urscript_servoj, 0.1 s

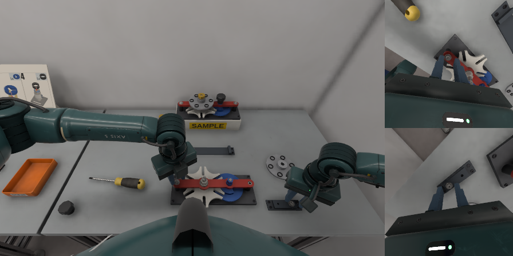R joints 65 74 -96 123 -113 69 -100, 319 -307 40, -1 1 -100, 45 89 0, 28. L joints 76 25 -98 109 -107 81 117, 371 47 81, 1 0 -100, 50 -86 0, 24. Torso joints 496. Base. Head 0 46. Camera 110 0 566, 70 0 -72, 0 -100 0
servoj([1.1266, 1.2900, -1.6786, 2.1458, -1.9723, 1.2020, -1.7388]) # right
rq_move(190) # right
servoj([1.3349, 0.4298, -1.7129, 1.8989, -1.8614, 1.4185, 2.0360]) # left
rq_move(199) # left
set_torso([0.496])
set_base([0.000, 0.000, 0.0000])
set_head([0.0011, 0.7988])

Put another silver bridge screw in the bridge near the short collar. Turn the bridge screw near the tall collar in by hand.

servoj([1.1071, 1.2799, -1.6873, 2.1256, -1.9904, 1.1778, -1.7396]) # right
rq_move(218) # right
servoj([1.3200, 0.4338, -1.7236, 1.8971, -1.8808, 1.4061, 2.0357]) # left
rq_move(219) # left
set_base([0.000, 0.000, -0.0001])
set_head([0.0028, 0.7974])
